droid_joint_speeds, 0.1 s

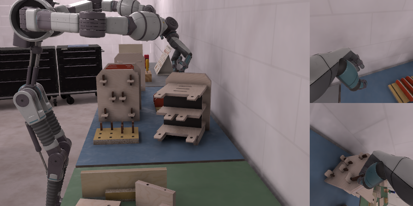R joints 99 47 -90 85 48 -97 49, 783 -416 293, -34 -42 -84, 89 -42 -15, 0, tips 21 46 153, 24 70 155, 9 56 78. L joints 129 59 -122 85 118 -38 22, 811 356 416, -1 -47 -88, -100 2 -1, 42, tips 21 -27 153, 34 -89 154, 9 -89 154. Torso joints 542. Base. Camera 549 -2011 565, 7 96 -26, 100 -7 -1

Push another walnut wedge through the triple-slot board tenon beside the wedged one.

[-0.03, -0.05, -0.05, -0.05, -0.11, -0.10, 0.16, 1.00, 0.010, 0.008, -0.005, 0.003, -0.011, -0.009, 0.000, 0.000, 0.000, 0.00, 0.00, 0.00, 0.00, 0.00, 0.00, 0.00, 0.65, 0.000, 0.000, 0.000, 0.000, 0.000, 0.000, 0.000, 0.000, 0.000, 0.000, 0.000, 0.000, 0.00]
